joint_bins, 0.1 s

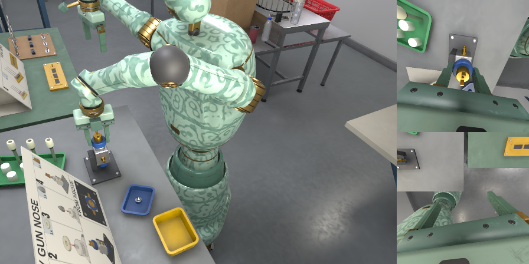R joints 153 75 -101 132 -106 141 -172, 298 -310 314, 0 1 -100, 0 -100 -1, 110. L joints 134 -1 -127 93 147 -67 161, 462 -15 136, 0 0 -100, -95 31 0, 45. Torso joints 267. Base. Camera 719 691 821, -53 -53 -66, -75 65 9

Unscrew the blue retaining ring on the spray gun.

128 128 128 128 128 128 128 255 128 128 128 128 128 128 128 81 128 128 128 128
